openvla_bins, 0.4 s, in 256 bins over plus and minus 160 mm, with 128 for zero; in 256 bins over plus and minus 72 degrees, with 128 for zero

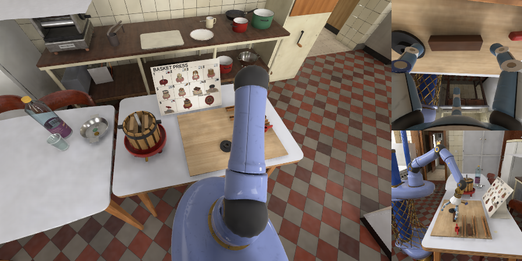R 289 34 914, 10 80 59, 97 6 -24, 136, tips 0 -76 147, 66 38 147, -66 38 147. Base. Head -13 54. Camera 834, 0 -58 -81

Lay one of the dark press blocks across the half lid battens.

128 142 139 128 128 127 244 128 128 128 128 128 128 128 128 128 128 128 128 128 128
